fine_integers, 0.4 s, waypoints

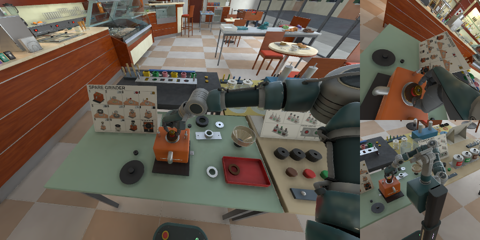R 481 78 186, -1 0 -100, 33 94 -1, 22, tips 15 21 124, 15 73 126, 7 43 74, -10 40 66, -22 39 59. Base. Head 6 46. Camera 134 5 631, 69 7 -72, 10 -99 0
48122,7762,18616,-5269,-30858,99,2154,1507,2143,12431,1500,7261,12564,655,4334,7428,-975,4020,6593,-2155,3938,5945,0,0,0,1002,8011

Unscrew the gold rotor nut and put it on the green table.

47949,7793,18608,-13768,-28127,79,2166,1536,2112,12427,1490,7246,12485,647,4377,7289,-979,4100,6539,-2149,3942,6001,11,-74,-7,1002,8005
